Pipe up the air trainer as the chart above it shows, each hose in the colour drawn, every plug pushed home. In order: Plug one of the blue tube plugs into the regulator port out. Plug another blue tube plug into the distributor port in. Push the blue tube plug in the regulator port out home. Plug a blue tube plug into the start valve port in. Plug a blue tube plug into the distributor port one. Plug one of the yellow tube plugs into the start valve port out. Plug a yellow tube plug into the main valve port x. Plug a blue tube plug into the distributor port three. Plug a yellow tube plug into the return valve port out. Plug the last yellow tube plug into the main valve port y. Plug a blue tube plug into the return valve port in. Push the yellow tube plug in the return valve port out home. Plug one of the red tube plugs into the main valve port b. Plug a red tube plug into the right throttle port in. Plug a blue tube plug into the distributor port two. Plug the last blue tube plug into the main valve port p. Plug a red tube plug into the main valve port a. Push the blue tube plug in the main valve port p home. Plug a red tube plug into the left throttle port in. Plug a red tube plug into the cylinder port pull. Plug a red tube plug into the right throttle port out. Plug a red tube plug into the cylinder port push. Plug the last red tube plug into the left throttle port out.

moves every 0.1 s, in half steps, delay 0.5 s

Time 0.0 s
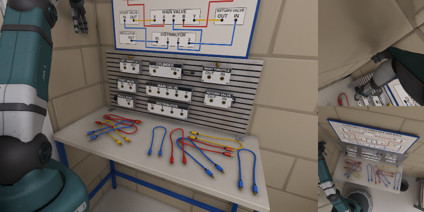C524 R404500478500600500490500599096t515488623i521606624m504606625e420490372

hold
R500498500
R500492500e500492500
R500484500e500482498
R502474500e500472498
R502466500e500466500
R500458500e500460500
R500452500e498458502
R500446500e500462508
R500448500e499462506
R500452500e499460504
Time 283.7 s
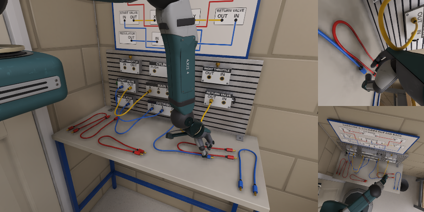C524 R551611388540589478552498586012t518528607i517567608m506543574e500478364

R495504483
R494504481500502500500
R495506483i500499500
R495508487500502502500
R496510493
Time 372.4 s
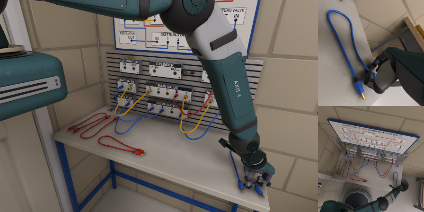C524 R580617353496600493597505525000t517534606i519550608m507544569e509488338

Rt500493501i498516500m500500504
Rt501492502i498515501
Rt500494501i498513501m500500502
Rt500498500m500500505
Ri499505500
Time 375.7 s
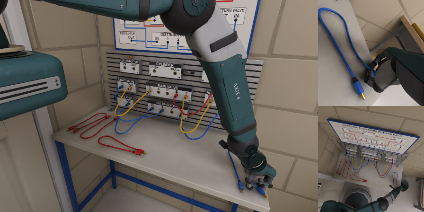C524 R581618352499600496598502521000t519538605i521555606m507544569e509489337

R503448505496494501500t501509495i502491495
R504424507492488502500i502491495m500501498
R496412511488482502500
R475416519488480502500t501511495i499490494
R449432529490480502500t501513493i500488492
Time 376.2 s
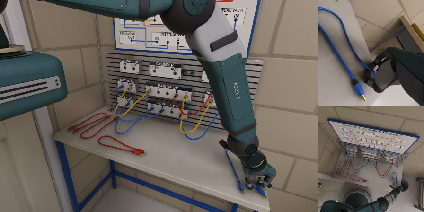C524 R581617352499600495598502521000t518537606i519554607m507544565e509487337

R422458538492480502500t502515492i501486491
R407478543495480503500t502516490i502484489
R399488545495480503500t503518489i503482488
R397488545495478503500t503519488i504482487
R397488547494478501500
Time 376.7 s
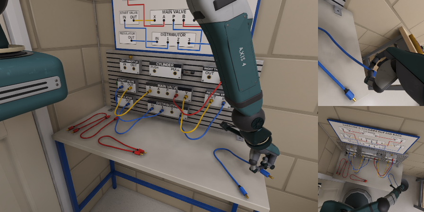C524 R578597354499599488594505534000t518538605i521554608m507545563e507466340

R397488547496476501500i504482487
R398490549496476501500
R401488554496474503500
R407486563496474503500
R417484574498472500500
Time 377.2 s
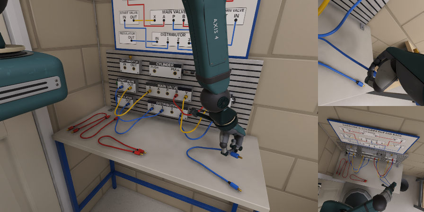C524 R556592364501598483587508549000t517538605i519554607m507545563e502455346

R425482584498472500500
R433480593500472502500
R438480596500474502500
R443482595498472500500
R454488585496468499500
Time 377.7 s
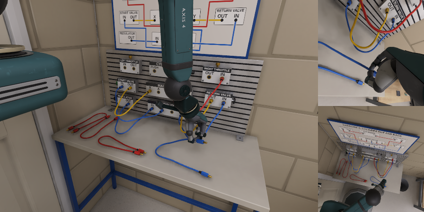C524 R528588378506598479572510569000t517538605i519554607m507545563e492446361

R463496571491466498500
R474504556487466496500t503517490i504483489
R484508544485466495500t502514493i503487492m500500499
R489510535485466495500t502510495i502490494
R492512530485466495500t502509495i502491494
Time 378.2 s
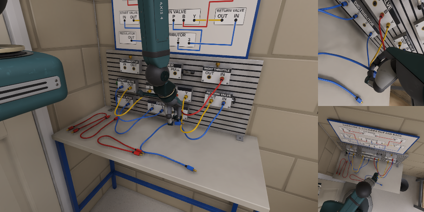C524 R513583401511597480552512585000t517538605i519554607m507545563e480442373

R493512526484466493500
R497512525486466493500t501510495m500500501
R498514523485466495500
R498516521485466495500
R500516518487466495500
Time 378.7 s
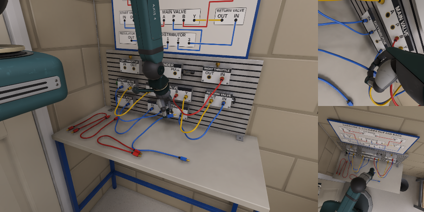C524 R509585413522594473524522595000t517538606i519554608m507545562e476445380

R499516516487466495500i501490494
R502514518487466495500
R502514518487464495500
R499516516487464495500
R499516516487464496500
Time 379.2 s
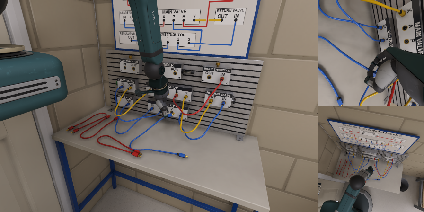C524 R509588419537588470496534594000t518538606i520554608m507545563e474449384

R501516516485464497500
R503514516487464496500
R501516516487466496500
R501516516489466496500
R501516516489464496500
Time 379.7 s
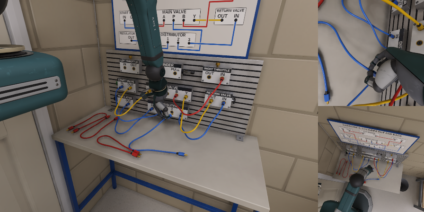C524 R510592423550582473469546583000t518538606i520554608m507545563e473454387

R501514516487464496500
R503514516487464498500
R504516518487464498500
R506516521489464498500
R509514525491466498500
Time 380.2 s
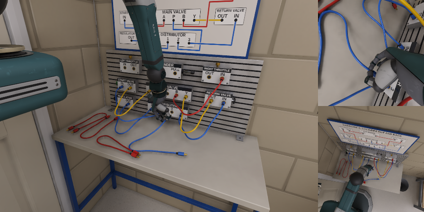C524 R511596427561577481447557563000t518538606i520554608m507545563e473460390

R513510536494472499500
R517508546494482499500
R520504551498492500500
R519500545t502512494i501489493
R511498526t501510495
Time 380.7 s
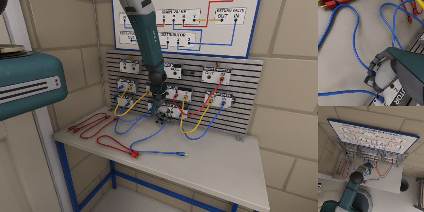C524 R512600433566575494432563536000t518538606i520554608m507545563e472467392

Ri501490494
hold
hold
hold
R503498505498500502500
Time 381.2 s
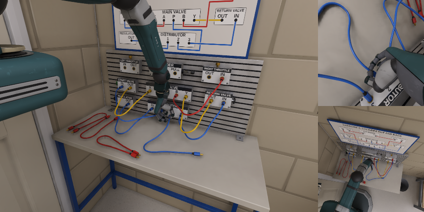C524 R517601444567574499428565527000t517538606i519554608m507545563e472475394

R504498511496502503500
R504500511
R504500507
R504500507
R504500507
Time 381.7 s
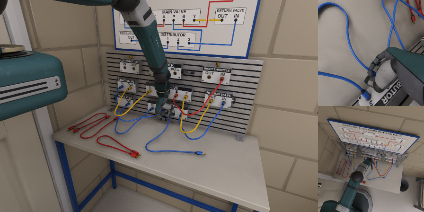C524 R517601445567574499428565527000t517538606i520554608m507545563e472475394

R504500507
R503498505
R501498506t502511494i502489493
R501500504t502513493i502487492
Rt502515491i503486490
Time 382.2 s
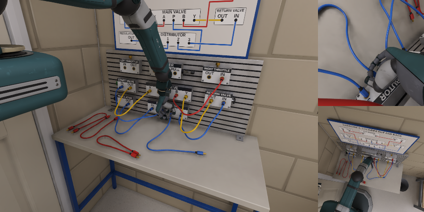C524 R518601447566575498428564526000t517538606i520554608m507545563e472478395

Rt503517490i504484489
R501498504t503520487i504482486
R499496506500502500500i504481486
R495492507
R494490509t503520487
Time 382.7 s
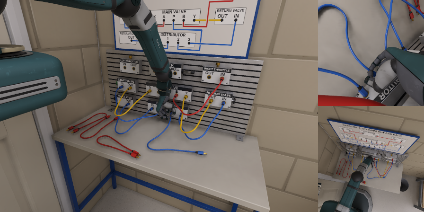C524 R518601448566575498428564526000t518538606i519554608m507545563e472478395

R494490509500500500500
R494490511
R494490511500498500500
R498490513
R501492514
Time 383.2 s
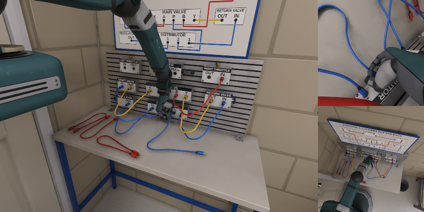C524 R517601448566575497428564527000t518538606i519554608m507545563e471478395

R503494516
R504494520
R507494523
R509494525
R509494527
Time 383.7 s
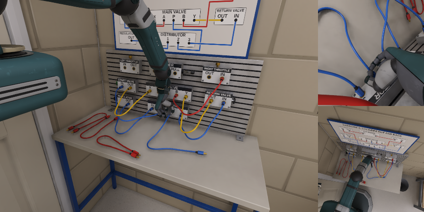C524 R516599449565576497428564526000t518538606i519554608m507545563e471477395

R509494525
R509492523
hold
hold
R505492517
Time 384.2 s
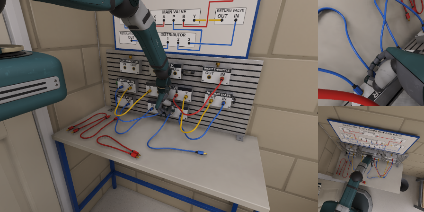C524 R517599451565576497427564526000t519538606i519554608m507545563e471480395

R504494511
R502496508
R500496502
R500498498
R497498495t502521486i504480485
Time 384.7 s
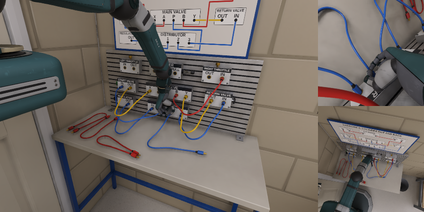C524 R517600451565576497427564525000t520538606i520554609m507545563e471480396

hold
hold
hold
R500498500
hold
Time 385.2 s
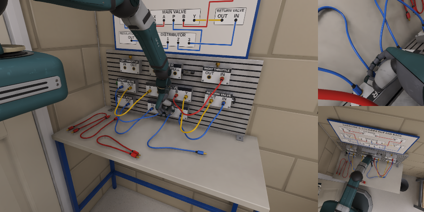C524 R517600451566576498427564526000t519538606i519554609m507545563e471479396

hold
hold
R500500500500500500500
hold
hold
hold
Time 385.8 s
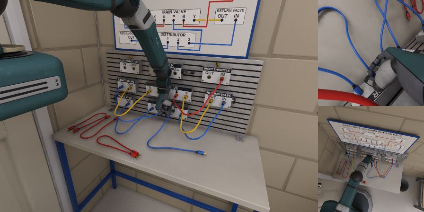C524 R517600451565576497427564526000t519539606i519554609m507545563e471478395

R498498498t502520486
R495496495t501514491i503486490m500499503
R483484487t500501498i500501497m500499506
R470470473500498500500t499496500i499505499m499499510
R462466444500500500500t500488501i499513499
R466468431i498514500
R480484449500502500500t500492502i499510500m500500502
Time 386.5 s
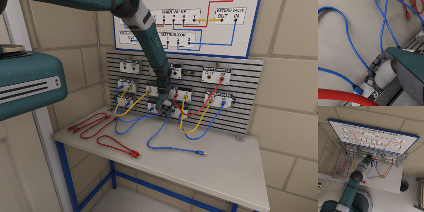C524 R517600451565576497427564526000t518538606i519554609m507545563e471478395

Rt500498499i500502500m500500502
hold
Ri500498500
R499500496502502500500
R496502480509512496500
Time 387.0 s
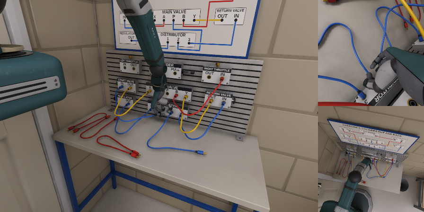C524 R510593440566575498428564526012t517528607i517567608m506544573e469462393

R490504461517522495500
R486504452523528493500
R486504450523528493500
R486504452523528493500
R486506452525528495500
